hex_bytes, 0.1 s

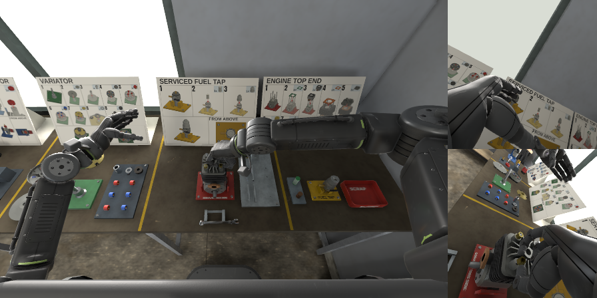R -8 491 303, 0 100 0, -91 0 42, 5, tips 11 27 90, 21 52 93, 5 37 59, -8 34 54, -17 34 48. L -255 378 376, 90 22 38, 35 17 -92, 81, tips 13 10 103, 18 -89 104, 3 -89 105, -11 -90 102, -24 -88 86. Base. Head 0 53. Camera 677, 0 80 60, 100 0 0

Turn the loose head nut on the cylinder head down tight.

8058017FE800800800FFF8148128007ED7D77F5800800800800800800800800800800800800800800800000800800800800800800800800800800800800800800800800800800800800
